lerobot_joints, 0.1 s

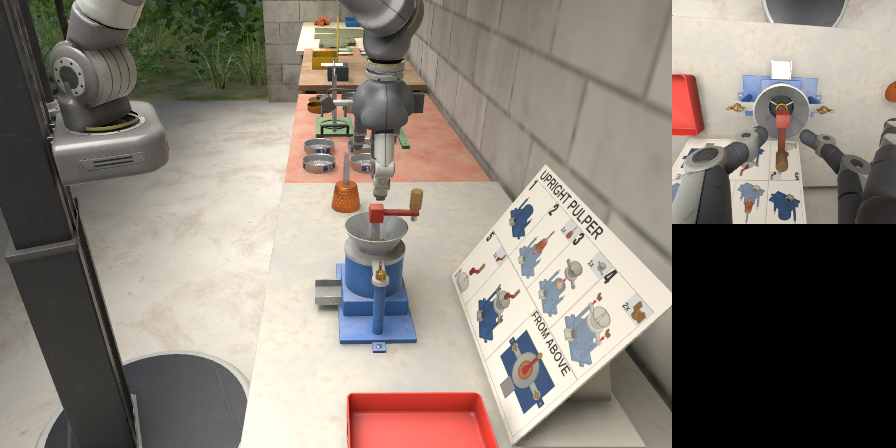R joints 43 29 0 95 -15 66 -130, 480 -377 272, 2 5 -100, 40 92 5, 42, tips 0 -34 176, 30 125 157, 0 32 178, -30 125 157. Torso joints 834. Camera 78 -1076 623, 36 80 -48, 91 -41 0
{"j1.pos": 43.5, "j2.pos": 29.2, "j3.pos": 0.3, "j4.pos": 95.3, "j5.pos": -15.0, "j6.pos": 66.4, "j7.pos": -129.7, "grip.pos": 28, "thumb_x.pos": 0.0, "thumb_y.pos": -34.0, "thumb_z.pos": 175.7, "index_x.pos": 30.3, "index_y.pos": 124.7, "index_z.pos": 157.0, "middle_x.pos": 0.0, "middle_y.pos": 31.6, "middle_z.pos": 177.6, "ring_x.pos": -30.3, "ring_y.pos": 124.8, "ring_z.pos": 156.9, "t1.pos": 833.7}

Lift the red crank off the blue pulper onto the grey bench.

{"j1.pos": 43.6, "j2.pos": 30.7, "j3.pos": 0.5, "j4.pos": 96.4, "j5.pos": -14.1, "j6.pos": 63.3, "j7.pos": -129.2, "grip.pos": 28, "thumb_x.pos": 0.0, "thumb_y.pos": -33.3, "thumb_z.pos": 175.4, "index_x.pos": 30.3, "index_y.pos": 125.0, "index_z.pos": 157.1, "middle_x.pos": 0.0, "middle_y.pos": 31.8, "middle_z.pos": 177.7, "ring_x.pos": -30.3, "ring_y.pos": 125.0, "ring_z.pos": 157.1, "t1.pos": 833.6}
